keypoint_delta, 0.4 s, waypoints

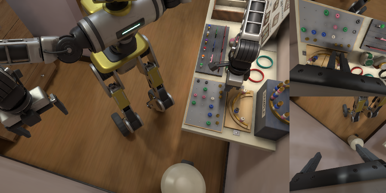R -340 541 222, 0 100 0, 82 0 57, 110. L 263 722 419, -1 100 0, 29 0 96, 13. Base. Camera 812, -8 88 47, 100 9 0

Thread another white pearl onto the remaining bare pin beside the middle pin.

R500500500 L545487481500501495503501504 B500500500
